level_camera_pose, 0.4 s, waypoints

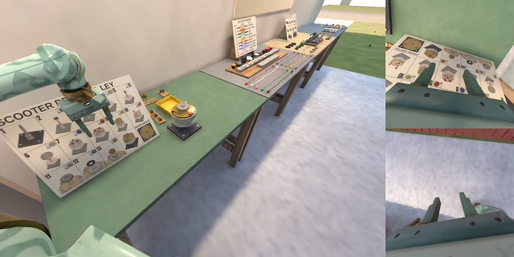R 532 338 35, 40 91 -14, -36 2 -93, 46. L -318 339 355, 0 100 0, -65 0 -76, 67. Base. Camera 521, 0 70 72, 100 0 0
R633585259540591486464502407046 L421585339500600500435500424067 B500500500

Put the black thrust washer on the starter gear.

B509477535
